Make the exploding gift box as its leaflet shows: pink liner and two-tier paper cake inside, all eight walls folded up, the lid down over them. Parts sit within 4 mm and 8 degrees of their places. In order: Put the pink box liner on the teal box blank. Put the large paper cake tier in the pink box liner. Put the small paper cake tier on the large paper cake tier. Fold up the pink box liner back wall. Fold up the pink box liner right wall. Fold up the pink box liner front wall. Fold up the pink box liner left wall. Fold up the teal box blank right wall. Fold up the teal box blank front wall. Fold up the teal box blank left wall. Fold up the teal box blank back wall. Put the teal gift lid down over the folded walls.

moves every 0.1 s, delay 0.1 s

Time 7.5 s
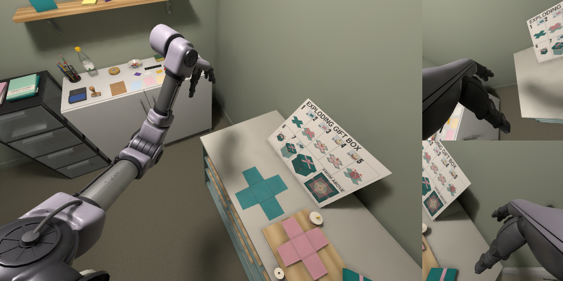C556 R651621252500600499564501577096t515488623i526605624m505606625r484606622l460602603e591626194 L488609387500600500436500423096t515512623i526395624m505394625r484394622l460398603e446620321 E541556

B508475537
B506479532
B505482527
B504486521
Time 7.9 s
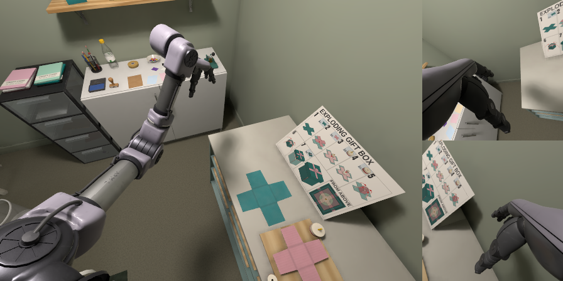C556 R652622244500600499566500575096t515488623i526605624m505606625r484606622l460602603e590627187 L491609383500600500435500424096t515512623i526395624m505394625r484394622l460398603e448620317 E541556

B503489516
B502493511
B501496505
hold
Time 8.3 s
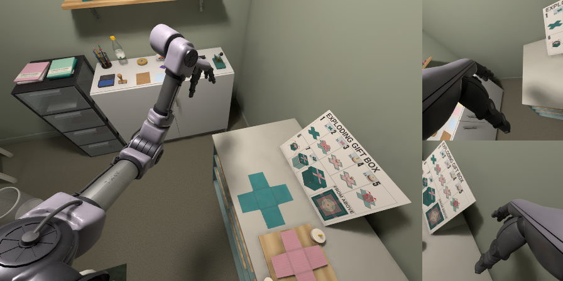C556 R645619243500600499566500575096t515488623i526605624m505606625r484606622l460602603e583624187 L485606383500600500434500425096t515512623i526395624m505394625r484394622l460398603e442617318 E541556

hold
hold
hold
hold
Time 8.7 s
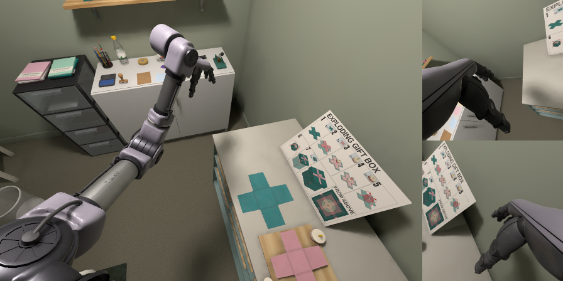C556 R645619243500600499566500575096t515488623i526605624m505606625r484606622l460602603e583624186 L486606383500600500434500425096t515512623i526395624m505394625r484394622l460398603e442617318 E541556

E496501
E478505
E447512
E411521
E382528
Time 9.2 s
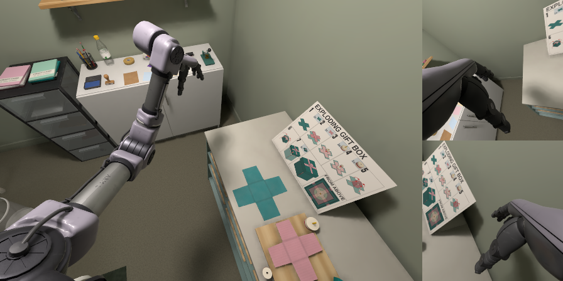C557 R653618256500600499559500580096t515488623i526605624m505606625r484606622l460602603e596623194 L482606381500600500441500419096t515512623i526395624m505394625r484394622l460398603e444617313 E534558

E366532
E366531
E383527
E413520
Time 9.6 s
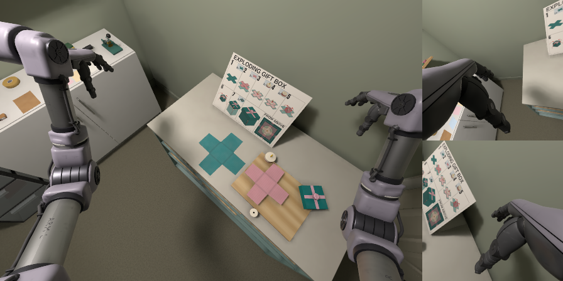C565 R621615319500600500515500599096t515488623i526605624m505606625r484606622l460602603e599621237 L411603350500600500485500401096t515512623i526395624m505394625r484394622l460398603e409614272 E503565

hold
hold
hold
hold
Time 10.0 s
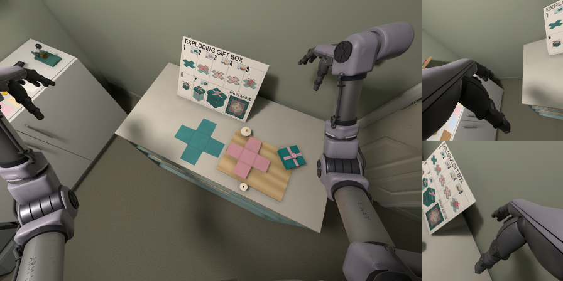C568 R584614361501600500483500598096t515488623i526605624m505606625r484606622l460602603e590619277 L375601323500600500518500402096t515512623i526395624m505394625r484394622l460398603e399612249 E490568

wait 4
R501501501500501500500
R504504502501502499500
R507507503503504498500
R510511504504506496500
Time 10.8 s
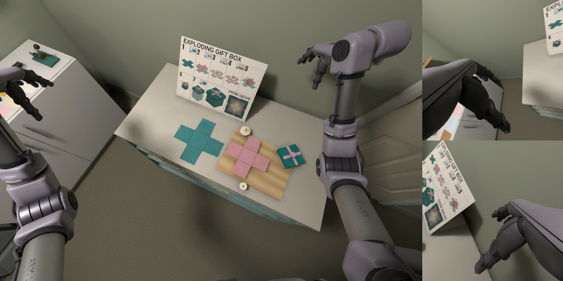C568 R584615362501600500483500599096t515488623i526605624m505606625r484606622l460602603e589619278 L375601322500600500519500402096t515512623i526395624m505394625r484394622l460398603e399612248 E490568

R513513505505508495500
R516516505507510494500
R520517505508511492500
R523519504509511490500
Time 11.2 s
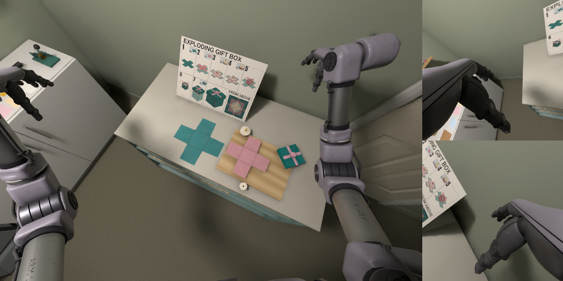C568 R589620365508599507494493600096t515488623i526605624m505606625r484606622l460602603e589624274 L375601322500600500519500402096t515512623i526395624m505394625r484394622l460398603e399612248 E490568

R525519502511510488500
R526518500512510485500
R525516497513509483500
R523513495513507480500
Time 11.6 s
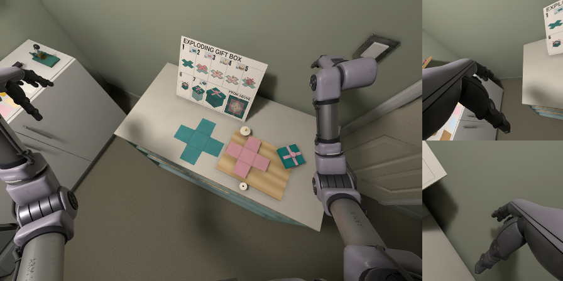C568 R601627366526595519507478597096t515488623i526605624m505606625r484606622l460602603e590631266 L375601322500600500519500402096t515512623i526395624m505394625r484394622l460398603e399612248 E490568

R519510492514504478500
R511504494515500476500
R497491502517495475500
R479475514520491476500
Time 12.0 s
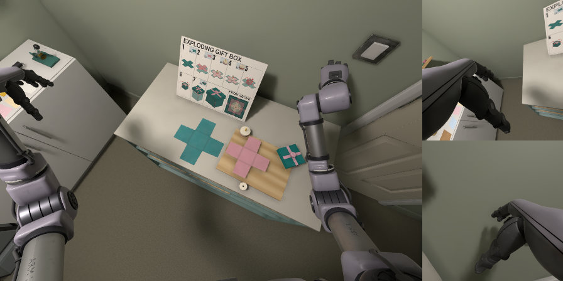C568 R609630364554577535502457590096t515488623i526605624m505606625r484606622l460602603e590638253 L375601322500600500519500402096t515512623i526395624m505394625r484394622l460398603e399612248 E490568

R463464523523488479500
R449463527524484485500
R438468527522479491500
R426476525519474493500
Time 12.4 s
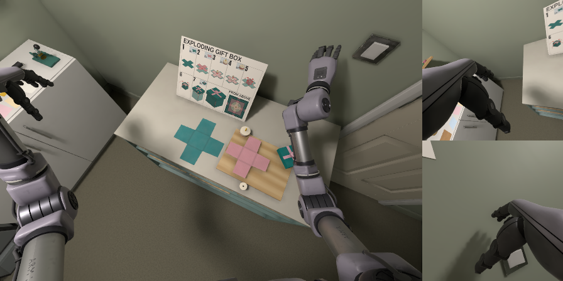C568 R596616373564544563474435572096t515488623i526605624m505606625r484606622l460602603e581642252 L375601322500600500519500402096t515512623i526395624m505394625r484394622l460398603e399612248 E490568

R417486521514471494500
R410498515507468494500e479500509
R404510510501465494500e478498510
R403523504495465494500e479498510
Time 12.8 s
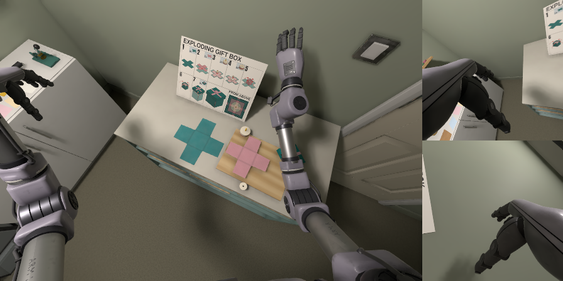C568 R561609382537523590445428541096t515488623i526606624m505606625r484606622l460602603e570643255 L375601322500600500519500402096t515512623i526395624m505394625r484394622l460398603e399612248 E490568

R403535497489465493500e478497510
R407544489483466492500
R415551481479468492500
R426556475475471491500
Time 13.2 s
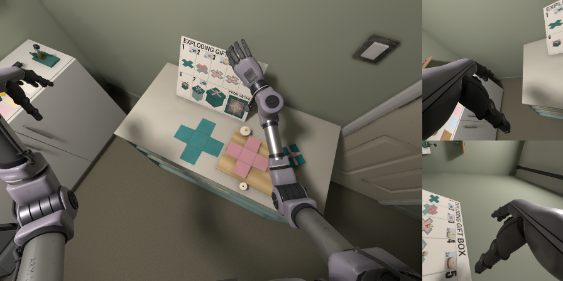C568 R520623381496535594423439519096t515488623i526606624m505606625r484606622l460602603e560642259 L375601322500600500519500402096t515512623i526395624m505394625r484394622l460398603e399612248 E490568

R435559468472474490500
R447556465471478489500
R458553462471481489500
R467549461471484488500
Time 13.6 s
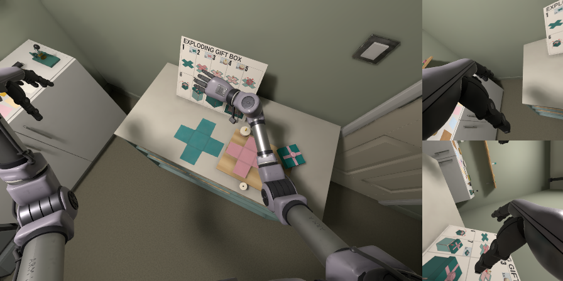C568 R493649367474568569410457509096t515488623i526606624m505606625r484606622l460602603e552640261 L375601322500600500519500402096t515512623i526395624m505394625r484394622l460398603e399612248 E490568

R476543461472488487500
R483538462474490487500
R489530465477493488500
R493524468479495488500
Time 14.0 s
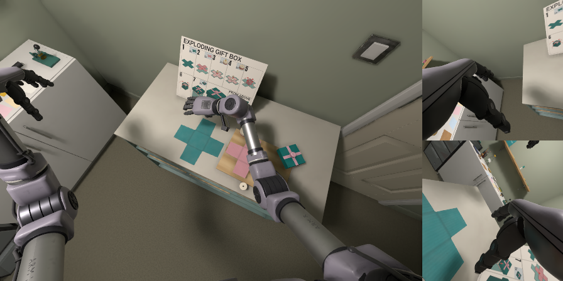C568 R482669350480592533403477504096t515488623i526606624m505606625r484606622l460602603e545638263 L375601322500600500519500402096t515512623i526395624m505394625r484394622l460398603e399612248 E490568

R496519473482496489500
R498515478485497491500
R499510483489498493500
R500507487492499494500
